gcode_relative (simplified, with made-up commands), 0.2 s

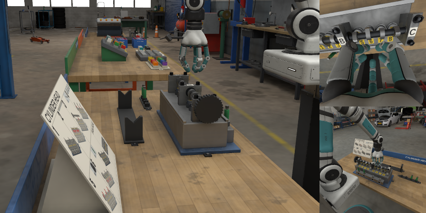R 449 -114 223, 0 1 -100, -88 -47 0, 34, tips 0 -25 147, 24 -8 147, 14 20 147, -15 20 147, -24 -8 146. Base. Camera 825 1316 466, -16 -95 -26, -99 17 1

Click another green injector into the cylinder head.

G91 G1 X18.7 Y-43.5 Z-1.5 A0.0 B0.0 C0.0 S34.4
